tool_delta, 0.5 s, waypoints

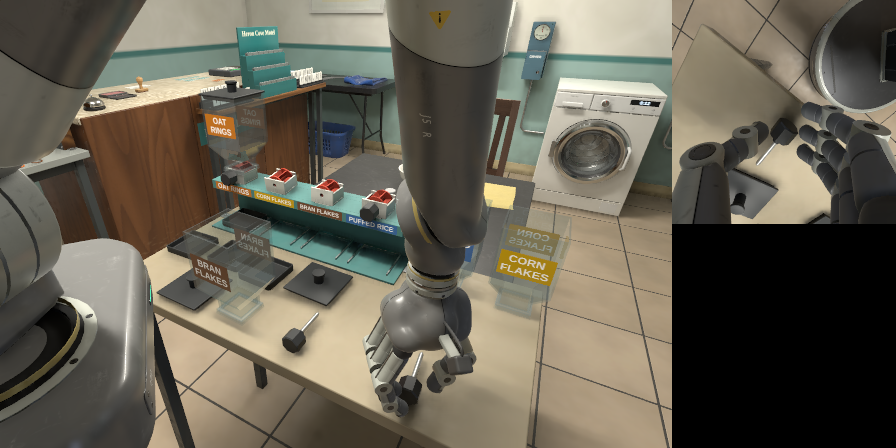R 114 459 363, 0 100 0, -99 0 -13, 37, tips 0 -31 176, 30 29 178, 0 29 178, -30 29 178. Base. Camera 512, 0 48 88, 100 0 0

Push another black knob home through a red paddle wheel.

R500500528500500500499t500500500i500500500m500499500r500500500 B500500500
